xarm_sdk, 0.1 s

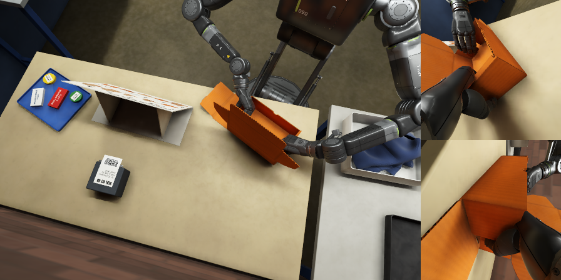R 459 -64 831, 77 -8 -63, 10 100 0, 0, tips 14 39 123, 22 52 125, 5 50 124, -12 50 120, -27 51 108. L 468 173 819, 24 -11 -97, 14 99 -7, 3, tips 15 -41 121, 16 -58 124, 4 -59 124, -12 -60 121, -28 -60 109. Base. Camera 866 85 1818, -26 -19 -95, -54 84 -2
right.set_servo_cartesian([459.1, -64.4, 830.6, 179.9, 51.0, 174.3])
right.set_gripper_position(0)
right.move_thumb(13.6, 39.4, 123.5)
right.move_index(21.9, 51.8, 125.4)
right.move_middle(4.9, 50.3, 124.1)
right.move_ring(-11.6, 49.6, 120.3)
right.move_little(-26.9, 50.8, 108.5)
left.set_servo_cartesian([468.1, 173.3, 819.3, -175.7, 14.5, 172.8])
left.set_gripper_position(27)
left.move_thumb(14.6, -40.6, 121.1)
left.move_index(16.0, -58.1, 123.8)
left.move_middle(3.9, -59.2, 123.8)
left.move_ring(-12.1, -59.8, 121.3)
left.move_little(-28.3, -60.3, 109.3)
base.move(0.0, 0.0, 0.0)

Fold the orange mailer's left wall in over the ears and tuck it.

right.set_servo_cartesian([459.8, -65.5, 825.0, 179.9, 52.4, 174.6])
right.move_thumb(15.5, 75.6, 103.5)
right.move_index(19.2, 31.5, 115.2)
right.move_middle(5.0, 36.2, 114.4)
right.move_ring(-11.2, 46.3, 118.8)
right.move_little(-26.8, 50.6, 108.4)
left.set_servo_cartesian([469.5, 173.4, 821.2, -176.8, 22.1, 173.4])
left.set_gripper_position(0)
left.move_thumb(20.1, -70.0, 105.6)
left.move_index(19.5, -38.4, 115.0)
left.move_middle(4.5, -51.6, 120.5)
left.move_ring(-11.5, -56.6, 120.1)
left.move_little(-27.4, -58.2, 108.7)
base.move(0.0, 0.1, 0.0)
